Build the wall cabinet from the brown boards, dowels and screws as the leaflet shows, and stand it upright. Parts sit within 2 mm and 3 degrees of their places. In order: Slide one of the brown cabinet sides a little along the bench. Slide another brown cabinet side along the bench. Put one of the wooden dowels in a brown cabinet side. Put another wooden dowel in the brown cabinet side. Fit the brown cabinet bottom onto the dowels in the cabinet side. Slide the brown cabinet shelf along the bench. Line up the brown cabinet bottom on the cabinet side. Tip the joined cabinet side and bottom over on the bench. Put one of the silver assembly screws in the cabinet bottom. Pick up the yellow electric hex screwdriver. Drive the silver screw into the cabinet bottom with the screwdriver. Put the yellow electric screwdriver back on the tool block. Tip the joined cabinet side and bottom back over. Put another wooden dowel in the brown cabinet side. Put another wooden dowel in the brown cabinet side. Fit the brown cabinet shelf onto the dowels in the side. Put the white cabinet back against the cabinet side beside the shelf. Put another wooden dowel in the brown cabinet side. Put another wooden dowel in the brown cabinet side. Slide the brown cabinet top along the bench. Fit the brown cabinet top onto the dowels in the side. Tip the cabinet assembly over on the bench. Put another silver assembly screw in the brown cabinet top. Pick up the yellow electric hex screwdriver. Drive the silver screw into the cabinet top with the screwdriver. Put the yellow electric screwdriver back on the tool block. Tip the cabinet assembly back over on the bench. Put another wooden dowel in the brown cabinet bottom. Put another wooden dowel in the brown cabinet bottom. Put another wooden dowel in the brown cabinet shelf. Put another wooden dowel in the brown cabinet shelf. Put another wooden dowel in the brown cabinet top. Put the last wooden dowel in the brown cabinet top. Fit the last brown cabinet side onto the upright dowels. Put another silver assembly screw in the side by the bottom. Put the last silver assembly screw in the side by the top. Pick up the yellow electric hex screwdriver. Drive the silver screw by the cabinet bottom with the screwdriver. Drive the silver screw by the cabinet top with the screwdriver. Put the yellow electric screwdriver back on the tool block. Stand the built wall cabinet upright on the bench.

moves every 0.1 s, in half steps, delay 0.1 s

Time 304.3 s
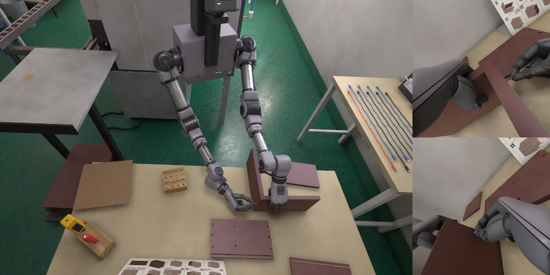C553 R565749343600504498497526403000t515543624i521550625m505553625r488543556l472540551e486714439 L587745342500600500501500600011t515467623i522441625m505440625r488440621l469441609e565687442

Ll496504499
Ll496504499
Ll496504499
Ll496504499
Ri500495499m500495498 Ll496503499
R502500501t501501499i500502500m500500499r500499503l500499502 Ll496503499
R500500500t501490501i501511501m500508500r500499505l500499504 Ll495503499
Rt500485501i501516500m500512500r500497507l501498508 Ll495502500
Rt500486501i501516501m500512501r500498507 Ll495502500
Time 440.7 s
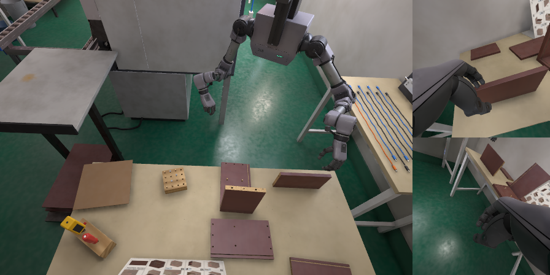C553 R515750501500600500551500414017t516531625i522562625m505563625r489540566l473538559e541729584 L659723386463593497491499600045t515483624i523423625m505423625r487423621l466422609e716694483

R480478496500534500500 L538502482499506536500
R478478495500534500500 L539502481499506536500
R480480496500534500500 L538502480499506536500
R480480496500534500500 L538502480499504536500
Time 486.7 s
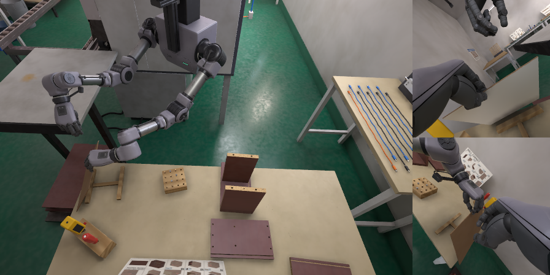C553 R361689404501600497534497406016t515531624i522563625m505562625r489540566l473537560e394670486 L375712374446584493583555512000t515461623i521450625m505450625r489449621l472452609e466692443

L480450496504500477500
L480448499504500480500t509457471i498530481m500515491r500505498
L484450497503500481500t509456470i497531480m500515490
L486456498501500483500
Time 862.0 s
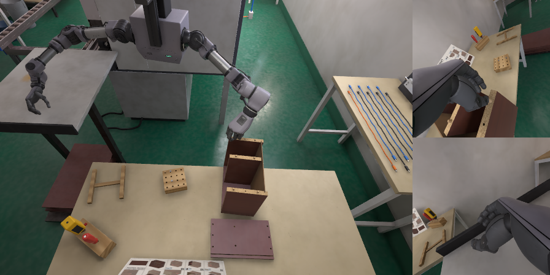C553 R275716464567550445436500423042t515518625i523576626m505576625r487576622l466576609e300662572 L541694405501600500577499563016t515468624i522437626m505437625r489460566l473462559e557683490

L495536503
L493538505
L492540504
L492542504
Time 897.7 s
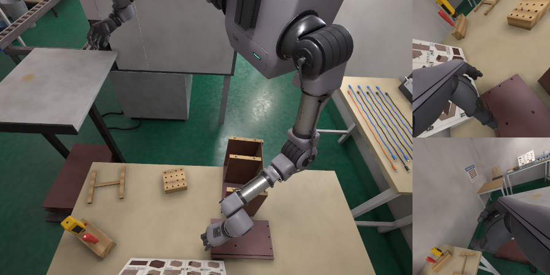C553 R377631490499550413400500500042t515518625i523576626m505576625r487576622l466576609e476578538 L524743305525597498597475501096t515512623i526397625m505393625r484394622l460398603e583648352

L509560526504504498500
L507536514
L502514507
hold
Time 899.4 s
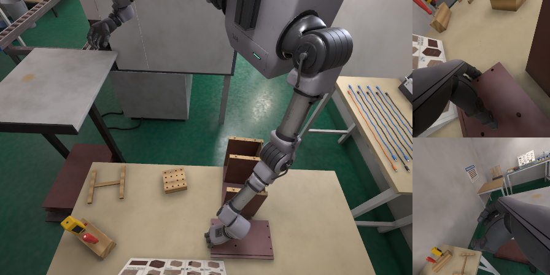C553 R377630490499550413400500500042t515518625i523576626m505576625r487576622l466576609e476578538 L529764309526597500597474497096t515512623i526394624m505393625r484394622l460398603e570648347

L578502500
L581500500
L582502501
L581502500
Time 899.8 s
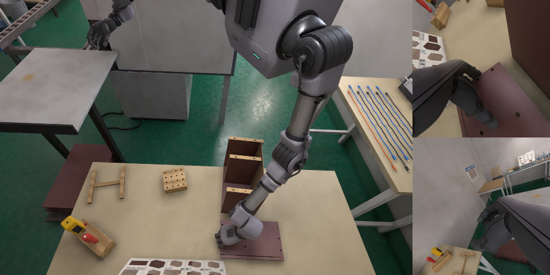C553 R377631490499550413400500500042t515518625i523576626m505576625r487576622l466576609e476578538 L544764309526597500597474497096t515512623i526394624m505393625r484393622l460398603e583647347

L578500500
L578500500
L578502500
L579502499
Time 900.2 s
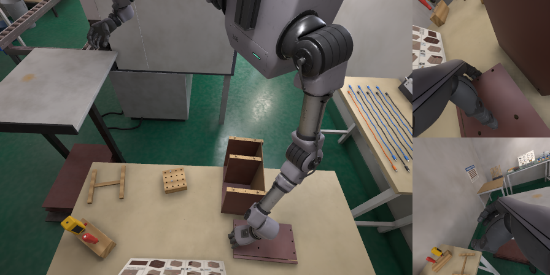C553 R377631490499550413400500500042t515518625i523576626m505576625r487576622l466576609e476578538 L559764309526597500597474497096t515512623i526395624m505393625r484393622l460398603e593645347

L579500499
L581500500r500501500
L578500500
L578500500
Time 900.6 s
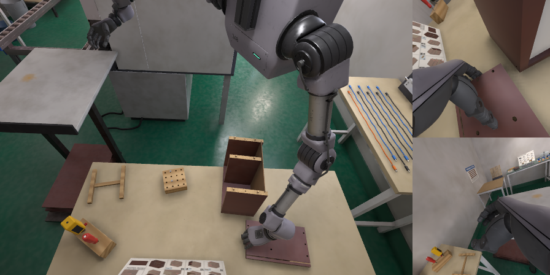C553 R377630490499550413400500500042t515518625i523576626m505576625r487576622l466576609e476578538 L574764308526597500597474497096t515512623i526395625m505393625r484393622l460398603e601642344

L578502500r500502500
L575502500
L562500500i500498499
L545498499
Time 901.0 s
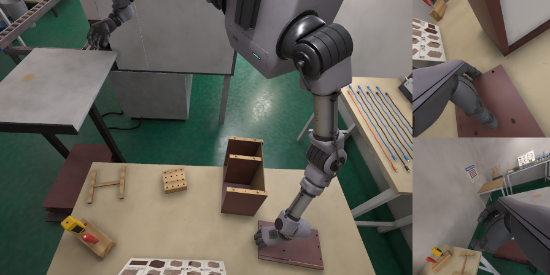C553 R377631490499550413400500500042t515518625i523576626m505576625r487576622l466576609e476578538 L589764308526597500597474497096t515512623i526396625m505393625r484393621l460398603e605639341

L527494499r500503501
L514486499i500497498
L504468501
L500450500i500495498
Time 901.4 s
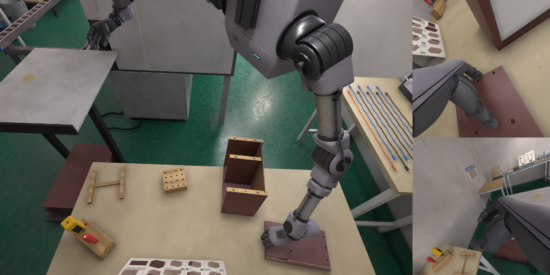C553 R377631490499550413400500500042t515518625i523576626m505576625r487576622l466576609e476578538 L594762308526596500596474497096t515512623i526397625m505393625r484394621l460398603e612636342

L497448500i500496499r500500501
L494460500i500497499r500499500
L495480503r500498500
L499494502
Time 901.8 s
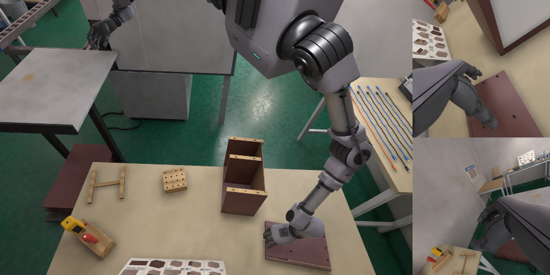C553 R377631490500550413400500500042t515518625i523576626m505576625r487576622l466576609e476578538 L593753308527596500596473497096t515512623i526394624m505393625r484395622l460398603e622631344

hold
hold
L483480489498494499500
L465458479495490496500
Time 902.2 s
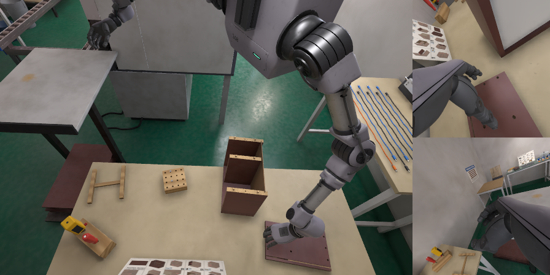C553 R377631490499550413400500500042t515518625i523576626m505576625r487576622l466576609e476578538 L592751308527596500596473499096t515512623i526394624m505393625r484393622l460398603e623630344

L450442469494486495500
L443432465495482493500
L438428461495480493500
L438426459492482494500
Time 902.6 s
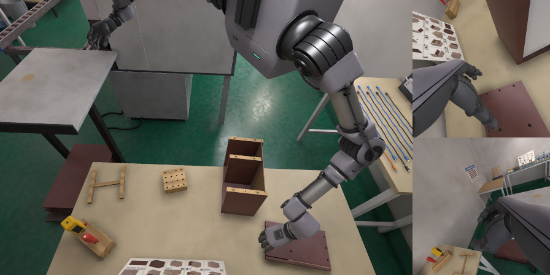C553 R377631490499550413400500500042t515518625i523576626m505576625r487576622l466576609e476578538 L581737300531595500594469511096t515512623i526394624m505393625r484393622l460398603e627626343

L440430463492482494500
L440428463495482493500
L438428461495482493500
L441428461494482492500
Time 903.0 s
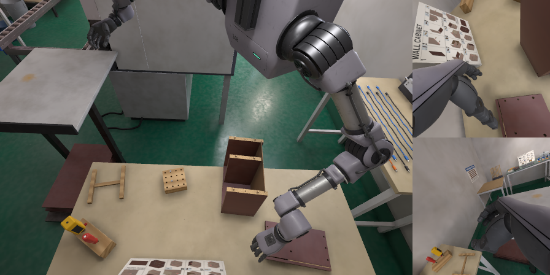C553 R377631490499550413400500500042t515518625i523576626m505576625r487576622l466576609e476578538 L568721292536593500590465525096t515512623i526394624m505393625r484393622l460398603e627624338

L440428463494482492500
L438428461495482493500
L437428460495482493500
L437426460494482492500
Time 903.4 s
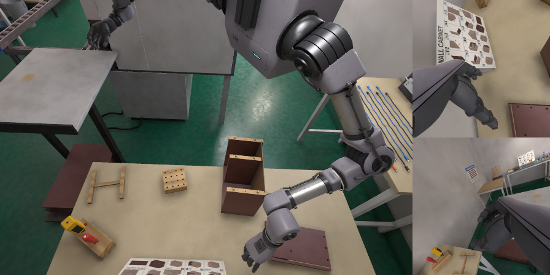C553 R377631490499550413400500500042t515518625i523576626m505576625r487576622l466576609e476578538 L555705284541591501584462539096t515512623i526394624m505393625r484393622l460398603e622624330

L440428463494482492500
L440428463494482495500
L452442470494486495500
L465458476497490495500
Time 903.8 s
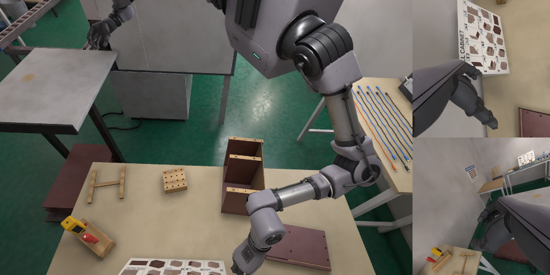C553 R377631490499550413400500500042t515518625i523576626m505576625r487576622l466576609e476578538 L543690276545589502577460551096t515512623i526394624m505393625r484393622l460398603e612628324

L481478489
hold
hold
hold
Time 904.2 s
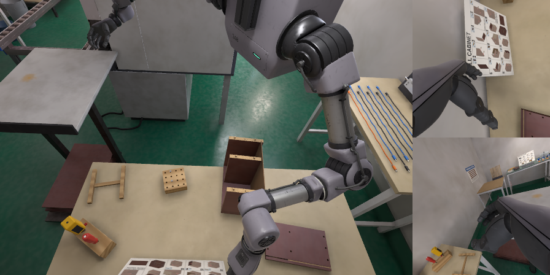C553 R377631490499550413400500500042t515518625i523576626m505576625r487576622l466576609e476578538 L540688275546589503575460552096t515512623i526394624m505393625r484393622l460398603e608629324

hold
B495499503
L500500500 B485497508
B474495513
B465493518
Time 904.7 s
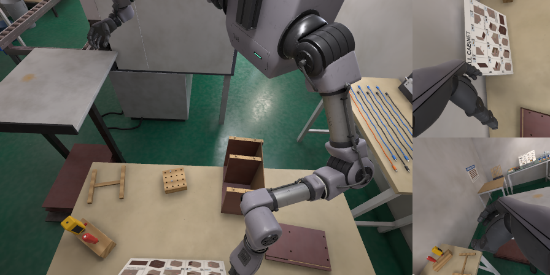C553 R379631490501550413400500499042t515518625i523576626m505576625r487576622l466576609e478578540 L545688277546589504574460554096t515512623i526394624m505393625r484393622l460398603e615629328

B456491523
B448489527
B442487530
B437486532
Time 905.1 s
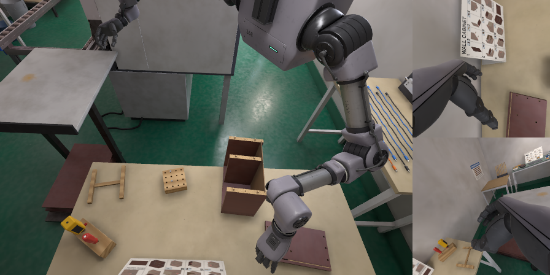C553 R390631490507550414400500492042t515518625i523576626m505576625r487576622l466576609e486578548 L571688290546589507570459559096t515512623i526394624m505393625r484393622l460398603e638629347

B434486534
B433486535
B434485535
B436485534
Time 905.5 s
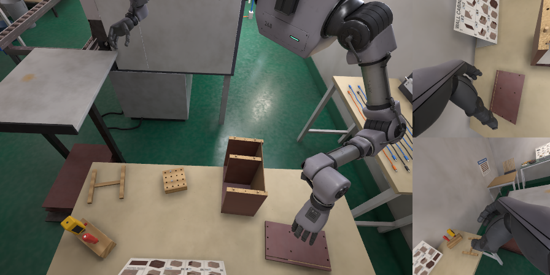C553 R405631492516550415402500482042t515518625i523576626m505576625r487576622l466576609e495578560 L606687311544589511564460566096t515512623i526394624m505393625r484393622l460398603e668629376

B442487530
B448489527
B454491524
B462492520
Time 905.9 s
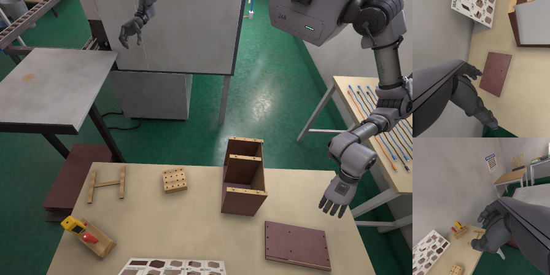C553 R419631495523550416404500473042t515518625i523576626m505576625r487576622l466576609e502578570 L635688333543589515558460571096t515512623i526394624m505393625r484393622l460398603e689629401

B471494515
B481496510
hold
hold
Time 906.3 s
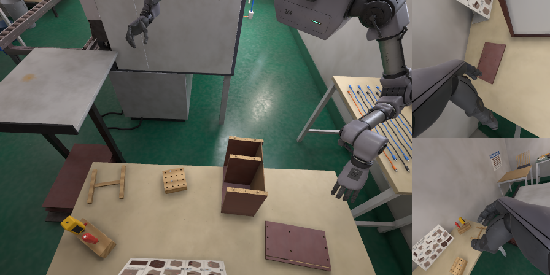C553 R425631497527550417405500469042t515518625i523576626m505576625r487576622l466576609e504577574 L647688344543589517555460573096t515512623i526394624m505393625r484393622l460398603e697629411

hold
hold
hold
hold
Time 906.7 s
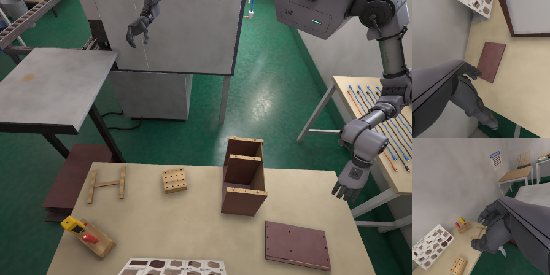C553 R424631497527550417405500469042t515518625i523576626m505576625r487576622l466576609e504578573 L647688343543589517555460573096t515512623i526394624m505393625r484393622l460398603e696629411

R500502500 L500502500
R500508500e500508500 L500508500e500508500
R500516500e500516500 L500516500e500516500
R500526500e500524500 L500524500e501526498
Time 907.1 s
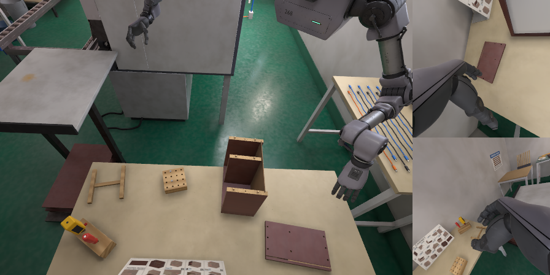C553 R424633497527550417405500469042t515518625i523576626m505576625r487576622l466576609e504579573 L647690343543589517555460573096t515512623i526394624m505393625r484393622l460398603e696631411

R500534500e500532500 L500532500e501534498
R500542500e500542500 L500542500e500542500
R500548500e501552498 L500550500e497546503
R500552500e503558500 L500554500e493550505
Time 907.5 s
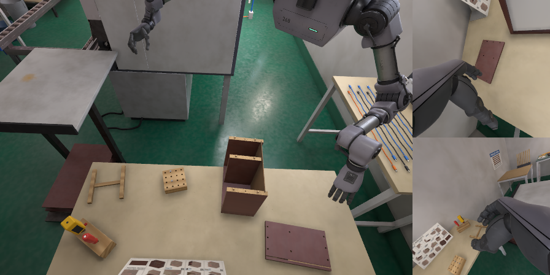C553 R425641497527550417405500469042t515518625i523576626m505576625r487576622l466576609e504588573 L647698343543589517555460573096t515512623i526394624m505393625r484393622l460398603e696640411

R500550500e501554498 L500550500e495546503
R500544500e500546500 L500544500e499542502
R500538500e500538500 L500538500e501538498
R500540500e500538500 L500538500e501540498
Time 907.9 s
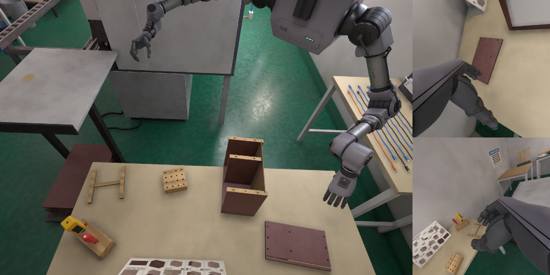C553 R424651497527550417405500469042t515518625i523576626m505576625r487576622l466576609e504599573 L647709343543589517555460573096t515512623i526394624m505393625r484393622l460398603e695649412

R500542500e500542500 L500540500e500542500
R500540500e500540500 L500540500e501542498
R500542500e500542500 L500542500e500542500
R500540500e500540500 L500540500e500540500
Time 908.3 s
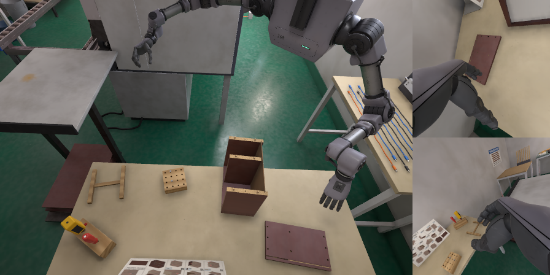C553 R424660497527550417405500469042t515518625i523576626m505576625r487576622l466576609e504608573 L647717343543589517555460573096t515512623i526394624m505393625r484393622l460398603e695658412

R500540500e500540500 L500540500e500540500
R500542500e500542500 L500542500e500542500
R500540500e500540500 L500540500e500540500
R500538500e500538500 L500538500e501540498
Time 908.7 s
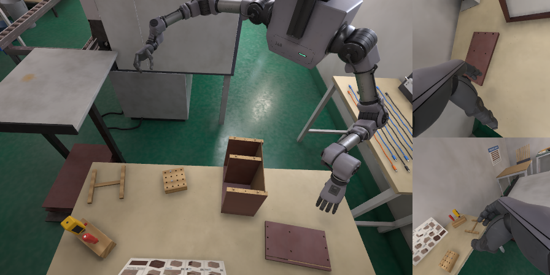C553 R425669497527550417405500469042t515518625i523576626m505576625r487576622l466576609e504617573 L647726343543589517555460573096t515512623i526394624m505393625r484393622l460398603e695667412

R500540500e500540500 L500540500e500540500
R500540500e500540500 L500540500e500540500
R500536500e500536500 L500536500e501538498
R498536499e500538500 L500538500e501538498
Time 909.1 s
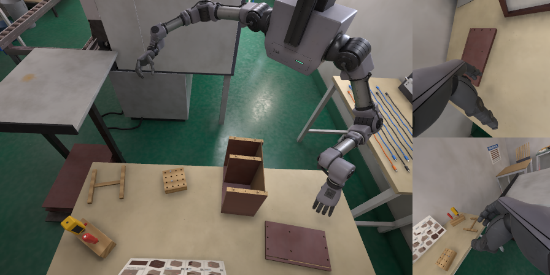C553 R425677497527550417405500469042t515518625i523576626m505576625r487576622l466576609e504625573 L647734343543589517555460573096t515512623i526394624m505393625r484393622l460398603e695675411

R500542500e500544500 L500542500e499542502
R500542500e500542500 L500542500e500542500
R500544500e500542500 L500542500e500544500
R500542500e500542500 L500542500e500542500
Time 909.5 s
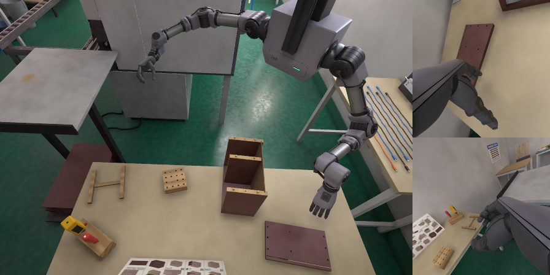C553 R424686497527550417405500469042t515518625i523576626m505576625r487576622l466576609e504634573 L647743343543589517555460573096t515512623i526394624m505393625r484393622l460398603e695684411

R500540500e500540500 L500540500e500540500
R500538500e500538500 L500538500e501538498
R500534500e499532502 L500534500e504536498
R500528500e497524500 L500528500e508532494
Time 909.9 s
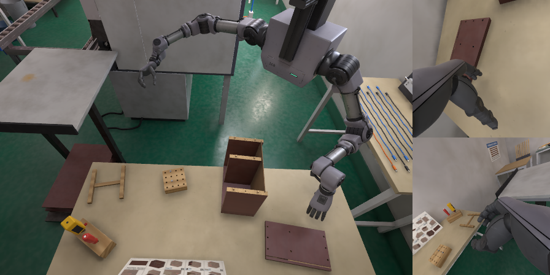C553 R425695497527550417405500469042t515518625i523576626m505576625r487576622l466576609e504642573 L647752343543589517555460573096t515512623i526394624m505393625r484393622l460398603e696693411

R500518500e497516500 L500520500e507522495
R500510500 Le501512498
hold
hold
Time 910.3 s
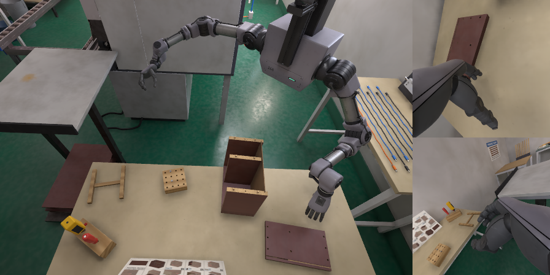C553 R424697497527550417405500469042t515518625i523576626m505576625r487576622l466576609e504644574 L647754343543589517555460573096t515512623i526394624m505393625r484393622l460398603e696696411

hold
L487502478499494504500
L473500454496486507500
L462498434497482510500
L456500424495478512500
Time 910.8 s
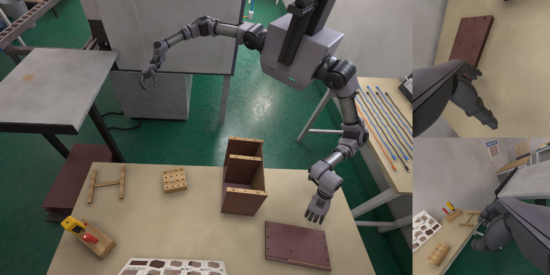C553 R424697497527550417405500469042t515518625i523576626m505576625r487576622l466576609e504644574 L643754337538590519551462577096t515512623i526394624m505393625r484393622l460398603e689699407

L455500420495476512500
R500500500 L455500423495476512500
L453500419494476513500
L453500419494476513500
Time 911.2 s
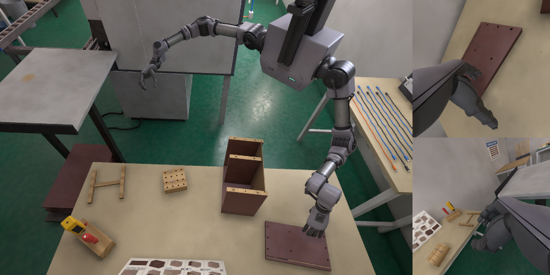C553 R424697497527550417405500469042t515518625i523576626m505576625r487576622l466576609e504644574 L633754320526594522540468586096t515512623i526394624m505393625r484393622l460398603e671702398

L455500420494478513500
L456498422493478512500
L456500422493476512500
L456500422493476512500
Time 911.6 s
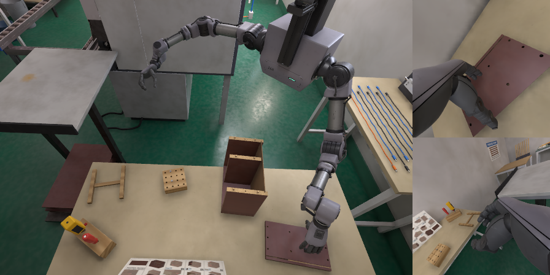C553 R425697497527550417405500469042t515518625i523576626m505576625r487576622l466576609e504644574 L622754303513597522527475593096t515512623i526394624m505393625r484393622l460398603e654699388

L463500435495480509500
L472500453496486507500
L487500476
L496502492
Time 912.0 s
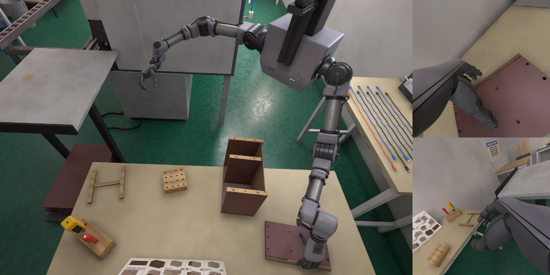C553 R424697496527550417405500469042t515518625i523576626m505576625r487576622l466576609e504644574 L614754291503598521517479596096t515512623i526394624m505393625r484393622l460398603e642693381

hold
hold
hold
L502512501
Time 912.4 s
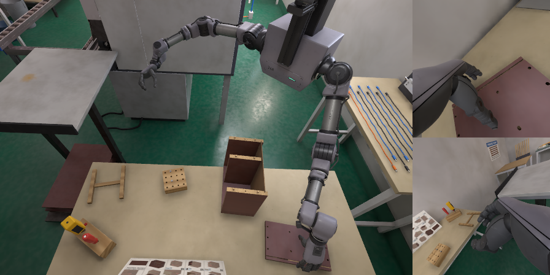C553 R424697497527550417405500469042t515518625i523576626m505576625r487576622l466576609e504644574 L614754290504598521517479596096t515512623i526394624m505393625r484393622l460398603e642693381

L502524501500498500500
L500532503
L499536502
L502532501
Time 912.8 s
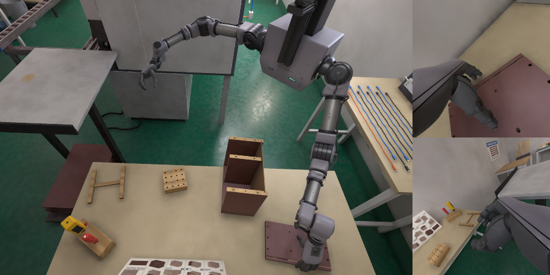C553 R424697497527550417405500469042t515518625i523576626m505576625r487576622l466576609e504644573 L614761291503598521516479596096t515512623i526394624m505393625r484393622l460398603e640692381

L502522501
L500518503
L500516506
L501510517
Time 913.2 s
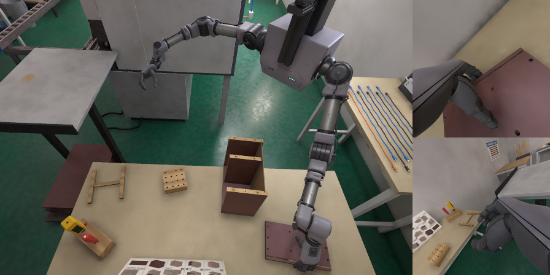C553 R424697497527550417405500469042t515518625i523576626m505576625r487576622l466576609e504644574 L614765291503598521516479597096t515512623i526394624m505393625r484393622l460398603e638692381

L507504532498498499500
L510502553500494500500i500502501
L514504574500492500500r500501500
L514502580500490500500i500504501m500502500r500502500
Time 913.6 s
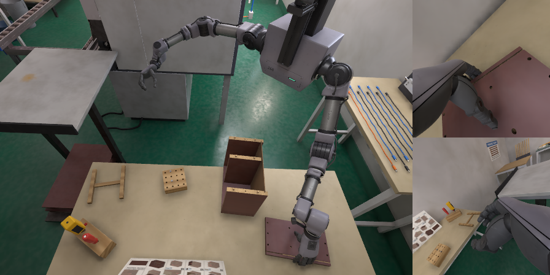C553 R424697496527550417405500469042t515518625i523576626m505576625r487576622l466576609e504644573 L616765301503598519512480597096t515512623i526392623m505392625r484392622l460398603e648701391

L513502581502490501500m500503501
L510502579502492501500i500503501
L510504579503492500500r500502500
L507504566503492500500
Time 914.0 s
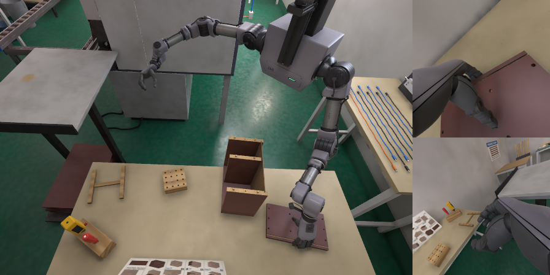C553 R424697496527550417405500469042t515518625i523576626m505576625r487576622l466576609e504644573 L618765317501598519506481598096t515512623i526396625m505394625r484392621l460398603e659708404

L504502551503494500500m500501500
L502502528i500499500m500500499r500503501
Li500498500
Li500498499
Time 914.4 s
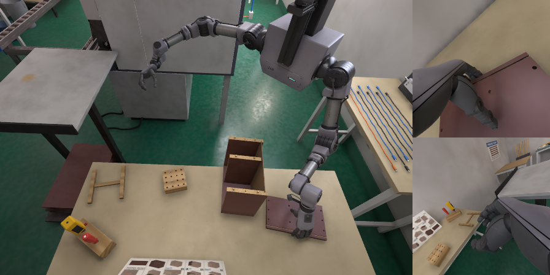C553 R424697497527550417405500469042t515518625i523576626m505576625r487576622l466576609e504644574 L619765324501598520504480598096t515512623i526396625m505394625r484393621l460398603e663709409

hold
hold
Li500496499m500500501
hold
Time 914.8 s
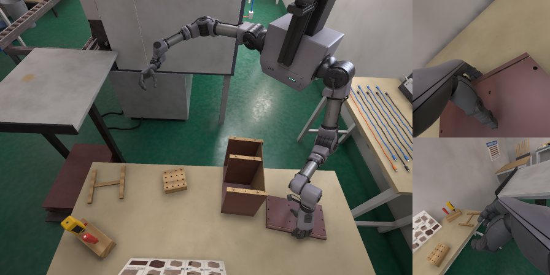C553 R424697497527550417405500469042t515518625i523576626m505576625r487576622l466576609e504644574 L619765324501598520504480598096t515512623i526398625m505394625r484394622l460398603e662709409

hold
B499499500
Li500499500 B498498500
B497497500
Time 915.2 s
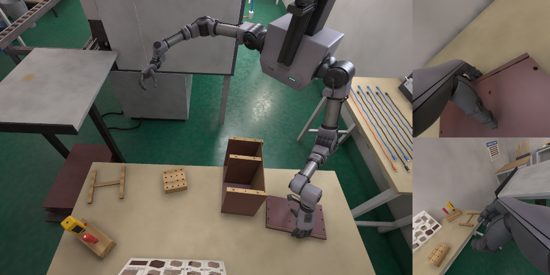C553 R424697497527550417405500469042t515518625i523576626m505576625r487576622l466576609e504644574 L619765325501598520504480598096t515512623i526395625m505394626r484394622l460398603e662709409

B495496500
Lr500502501 B494495500
B493494500
B493493500
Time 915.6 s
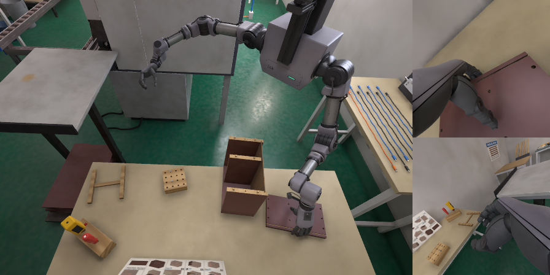C553 R425697500527550417405500469042t515518625i523576626m505576625r487576622l466576609e504644577 L619765327501598520504480598096t515512623i526395624m505393625r484392621l460398603e663709412

Lm500501500 B493493500
Lr500504501 B493493500
Lr500505501 B492493500
B492493500
